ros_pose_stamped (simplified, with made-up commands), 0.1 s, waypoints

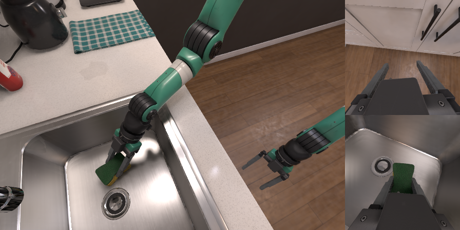R 533 -108 791, 64 12 -76, 18 -98 0, 47. L 117 199 672, 48 0 -88, 0 -100 0, 80. Base. Camera 456 91 1329, -31 -40 -86, -81 58 2
right_pose: {position: {x: 0.5327, y: -0.1078, z: 0.7912}, orientation: {x: -0.934, y: -0.084, z: -0.345, w: 0.031}}
right_gripper: {position: 0.0474}
left_pose: {position: {x: 0.1169, y: 0.1994, z: 0.6724}, orientation: {x: 0.969, y: 0.000, z: 0.247, w: 0.000}}
left_gripper: {position: 0.0800}
base: {forward: 0.0000, left: 0.0000, turn_left: 0.000}

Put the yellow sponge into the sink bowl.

right_pose: {position: {x: 0.5325, y: -0.1079, z: 0.7687}, orientation: {x: -0.945, y: -0.086, z: -0.314, w: 0.027}}
right_gripper: {position: 0.0460}
left_pose: {position: {x: 0.1174, y: 0.1994, z: 0.6728}, orientation: {x: 0.969, y: 0.000, z: 0.247, w: 0.000}}
base: {forward: 0.0000, left: 0.0001, turn_left: 0.000}
